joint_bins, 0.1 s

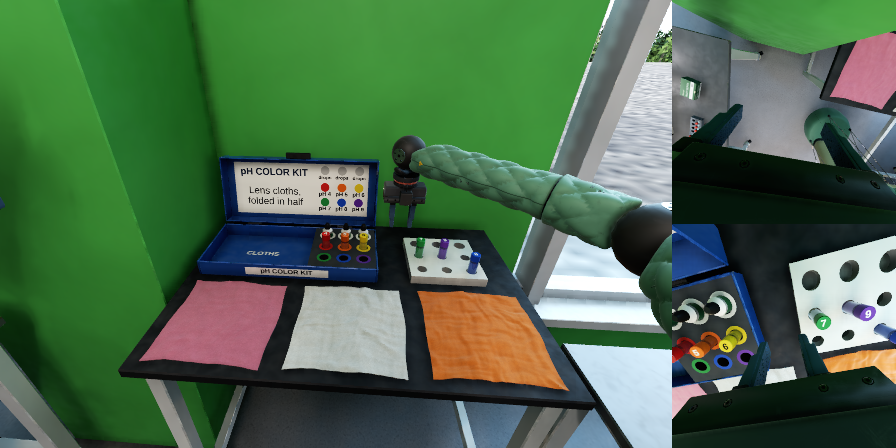R joints 88 26 -86 72 -93 91 -135, 959 -118 941, 0 0 -100, 1 -100 0, 41. L joints 159 87 -137 105 98 -110 18, 581 678 1160, 0 0 -100, 0 -100 0, 110. Torso joints 608. Base. Camera 153 11 1393, 86 6 -50, 8 -100 0

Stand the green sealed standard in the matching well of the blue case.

127 133 128 129 127 127 125 94 128 128 128 128 128 128 128 255 128 128 128 128
